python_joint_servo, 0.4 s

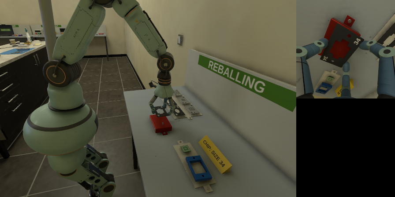R joints 27 24 113 6 37 -19, 392 -208 938, 1 0 -100, 98 -22 1, 67, tips 0 -48 147, 33 21 146, -32 20 146. Torso joints 291. Base. Camera 45 -749 1352, 38 79 -48, 90 -43 1
arm.servo_j([0.479, 0.424, 1.967, 0.102, 0.640, -0.337])
arm.gripper.move(0.067)
arm.move_thumb(0.000, -0.048, 0.147)
arm.move_index(0.033, 0.021, 0.146)
arm.move_middle(-0.032, 0.020, 0.146)
torso.move(0.291)
base.move(0.000, 0.000, 0.000)

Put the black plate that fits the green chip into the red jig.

arm.servo_j([0.510, 0.466, 1.982, 0.106, 0.585, -0.375])
arm.gripper.move(0.052)
arm.move_thumb(0.000, -0.033, 0.144)
arm.move_index(0.032, 0.011, 0.145)
arm.move_middle(-0.030, 0.009, 0.145)
